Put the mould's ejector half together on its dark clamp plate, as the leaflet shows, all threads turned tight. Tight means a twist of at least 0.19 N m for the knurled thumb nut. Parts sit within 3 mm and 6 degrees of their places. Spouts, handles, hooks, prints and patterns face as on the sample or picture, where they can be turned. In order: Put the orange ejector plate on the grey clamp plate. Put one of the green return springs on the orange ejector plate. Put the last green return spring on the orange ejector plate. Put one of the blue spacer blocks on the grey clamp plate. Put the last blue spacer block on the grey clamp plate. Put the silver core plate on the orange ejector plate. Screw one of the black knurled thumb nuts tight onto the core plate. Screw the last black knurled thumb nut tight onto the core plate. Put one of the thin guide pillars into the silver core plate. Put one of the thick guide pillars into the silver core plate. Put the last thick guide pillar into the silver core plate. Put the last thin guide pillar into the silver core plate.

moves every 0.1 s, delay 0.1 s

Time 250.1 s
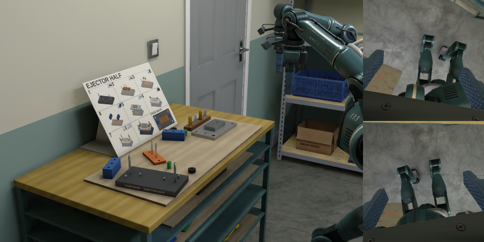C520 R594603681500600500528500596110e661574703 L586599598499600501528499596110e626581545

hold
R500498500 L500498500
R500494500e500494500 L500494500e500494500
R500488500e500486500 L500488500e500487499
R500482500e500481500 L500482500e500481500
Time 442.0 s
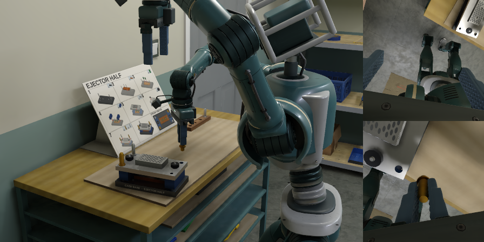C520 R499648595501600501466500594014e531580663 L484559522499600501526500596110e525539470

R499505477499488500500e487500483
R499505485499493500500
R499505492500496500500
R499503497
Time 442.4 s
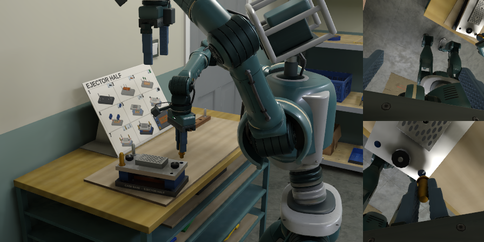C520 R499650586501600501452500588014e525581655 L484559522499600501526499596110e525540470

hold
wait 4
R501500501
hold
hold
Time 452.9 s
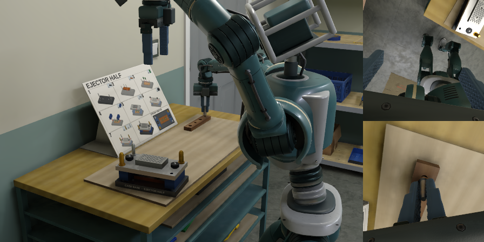C520 R525667742500600500600500499010e576601690 L484559522499600501526499596110e525539470

R497461480500498500500
R495463471500496500500
R493468462500495500500
R491473456500495500500
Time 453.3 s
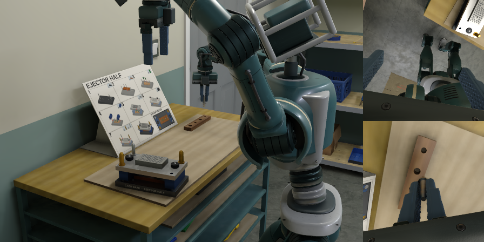C520 R522650730500600501600500504010e586597690 L484559522500600501526499596110e525539470

R491479453499495499500
R491483452499495499500e508497499
R490485451499496500500e505495499
R490487449499496500500
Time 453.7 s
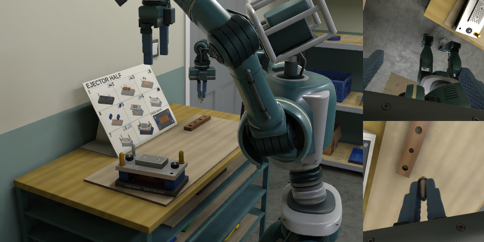C520 R519642712500600501599500511010e590597690 L484559522500600501526500596110e525539470

R490490448499496500500
R489491449499496500500
R490492448499496500500
R490493448499496500500
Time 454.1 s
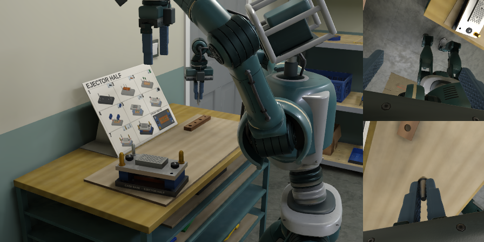C520 R515637690500600500599500516010e589595690 L484559522500600501526499596110e525540470

R489494448499497500500
R489495448500497500500e482486498
R490496448500496500500
R489497448499496500500
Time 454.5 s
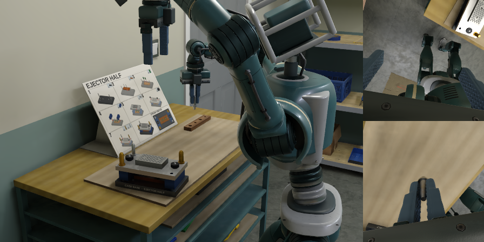C520 R510635668500600501598500521010e583591689 L484558522499600501526500596110e525540470

R489498448499497500500
R489498448499497500500
R490499448499496500500e468483489
R490499448499496500500e466482486
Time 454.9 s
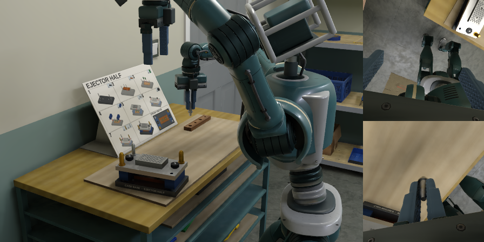C520 R506634645500600500597500526010e570585686 L484559522499600501526500596110e525540470

R490500448500496500500e464483483
R490501448500496500500e462486480
R490502448499497500500e462487477
R490502448499497500500e463488474
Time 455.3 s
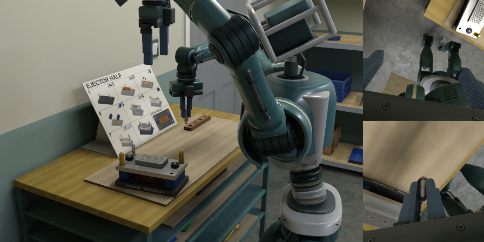C520 R502634623500600501595500532010e554577679 L484559522499600501526500596110e525539470

R489503449499496501500e463490470
R489505449499496501500
R490506448500495500500
R490507449500495500500
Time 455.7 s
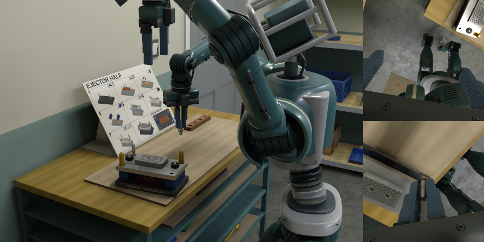C520 R497636600500600500593500537010e538573666 L484559522499600501526500596110e525540470

R491509450499495500500
R491511451499495501500e472501460
R491515454500495501500e475503461
R492518459500495500500e479507464
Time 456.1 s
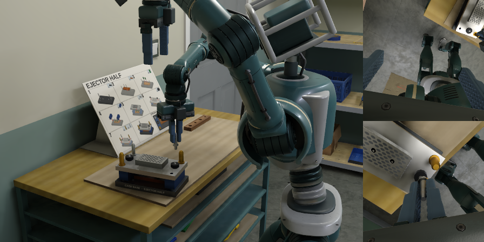C520 R493640579500600500590500544010e524573649 L484558522499600501526500596110e525539470

R494519470499496500500e485509473
R496518481
R498515490
R499511496500499500500
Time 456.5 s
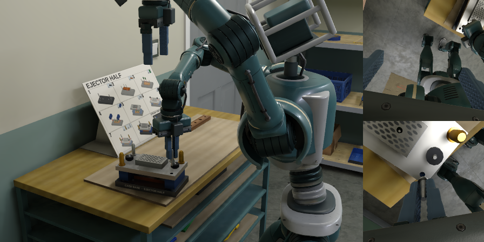C520 R491648567500600500588500548010e517576636 L484559522499600501526499596110e525540470

R499505499
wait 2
R500500500
R500501500
R500503500
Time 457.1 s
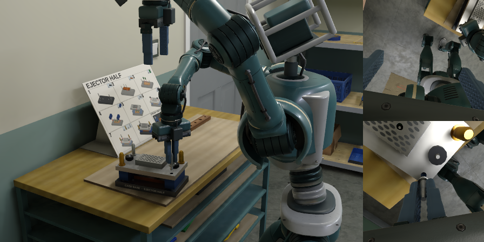C520 R491651566500600500587500549010e516578635 L484559522499600501526499596110e525540470

R500504500
R500505500
R500505500
R500505500
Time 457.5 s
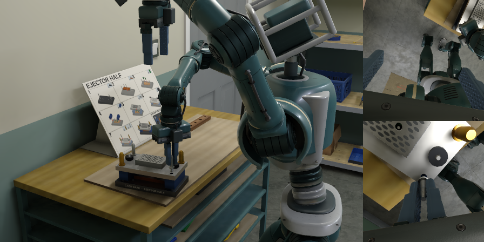C520 R491653566500600500587500549010e515579635 L484559522499600501526499596110e525540470

R500505500
R500506500
R500506500
R500505500500500499500
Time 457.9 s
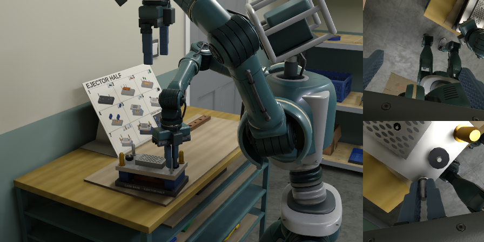C520 R491655566500600500587500549010e515580635 L484559522499600501526499596110e525540470

R500506500
R500507500
R500508500
R500508500
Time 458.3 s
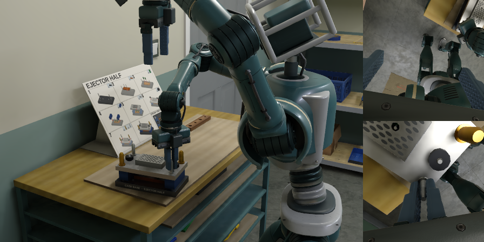C520 R491657566501600500587500549010e515581634 L485559522499600501526499596110e525540470

R500507500
R500509500
R500511500
R500513500
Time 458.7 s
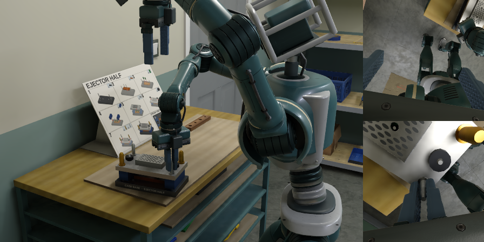C520 R491657566500600500587500549010e514582634 L485558522499600501526500596110e525539470

R500516500
R500518500
R499501500
hold
hold
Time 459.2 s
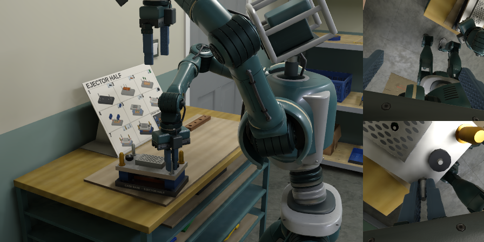C520 R491657566501600500587499549010e514582634 L484559522499600501526499596110e525540470

hold
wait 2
R500500500
R500499500
hold
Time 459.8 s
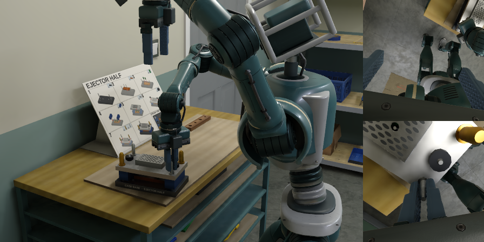C520 R491657566501600500587499549010e514582634 L484559522499600501526499596110e525540470

hold
hold
R500499500500500500514
hold
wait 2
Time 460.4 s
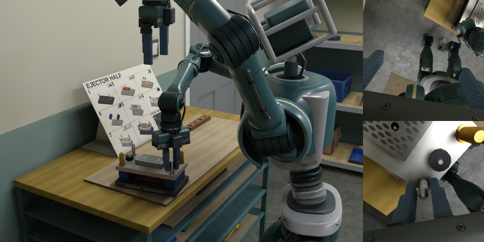C520 R491657566501600500587499549024e514582634 L484558522499600501526499596110e525540470

R500499500
R500494500
R500485500
R502474501
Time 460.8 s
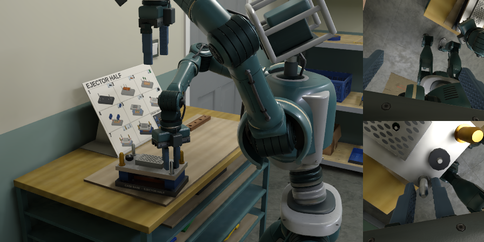C520 R491654566501600500587500549024e515580635 L484559522499600501526499596110e525540470

R506464502500500500505
R515460505
R524461509500500500516
R533467514e519477519
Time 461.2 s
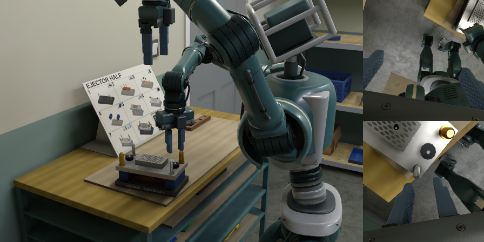C520 R495640568500600500587500549034e518574637 L484559522500600501526499596110e525540470

R541474516500500500517
R546483518
R547490518500500500508
R543497517
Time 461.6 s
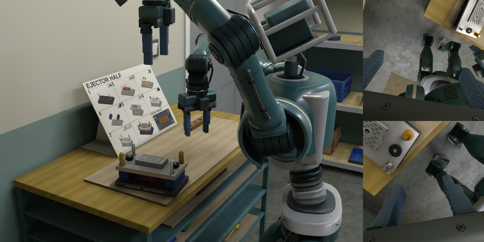C520 R513629575500600500587501549059e527566647 L484559522500600501526499596110e525539470

R537502514
R526504510
R516504506
R508503503
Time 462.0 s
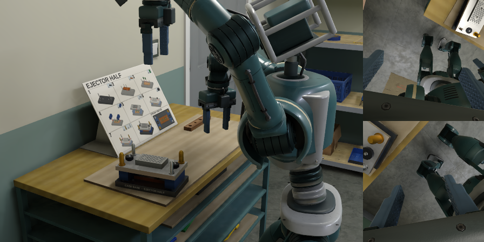C520 R527630580499600500587501549060e533564654 L485558522500600501526499596110e525539470

Re502497499
hold
hold
hold
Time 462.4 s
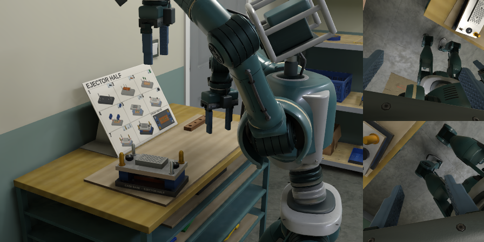C520 R528630581500600500587500549060e534563655 L484559522499600501526499596110e525539470

hold
hold
hold
hold
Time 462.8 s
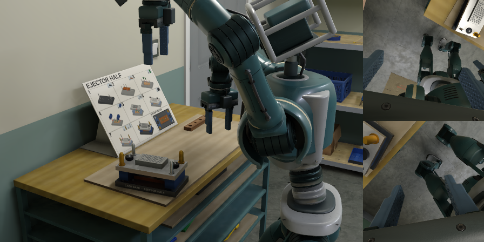C520 R528630581500600500587500549060e534563655 L484559522499600501526499596110e525539470

hold
hold
hold
hold
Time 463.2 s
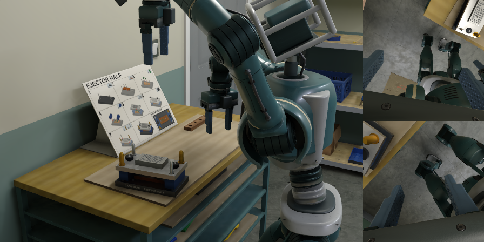C520 R528630581500600500587500549060e534563655 L484559522499600501526499596110e525539470

done
